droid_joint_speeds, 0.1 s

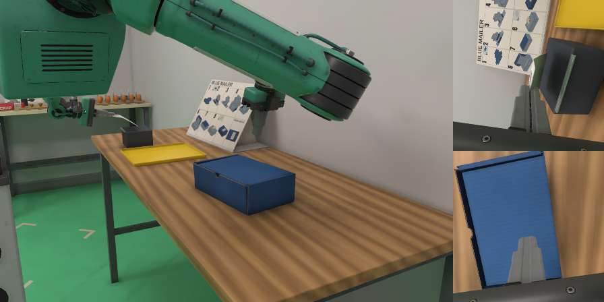R joints 61 26 -72 100 72 -85 -25, 547 -24 184, -2 26 -97, 100 4 -1, 0. L joints 18 92 -90 74 -110 -65 113, 385 753 141, 97 -16 -20, -20 4 -98, 0. Torso joints 756. Base. Camera -101 -846 392, 54 81 -25, 83 -55 0

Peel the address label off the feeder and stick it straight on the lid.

[0.00, 0.01, 0.00, 0.01, 0.00, 0.00, 0.00, 1.00, 0.00, 0.01, 0.00, 0.02, 0.00, 0.00, -0.01, 1.00, 0.001, 0.000, 0.000, 0.00]
